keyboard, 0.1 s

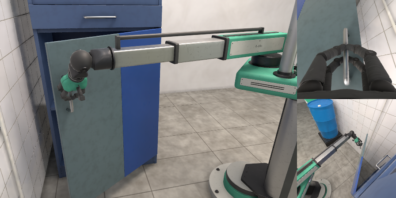R -324 373 899, -42 72 56, -80 0 -60, 0, tips 18 -7 145, 18 6 144, -18 5 144, -18 -7 144. Camera 1156, 0 40 92, 100 -1 0

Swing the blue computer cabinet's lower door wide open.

> d20 s14 z6 ring 0 1 0
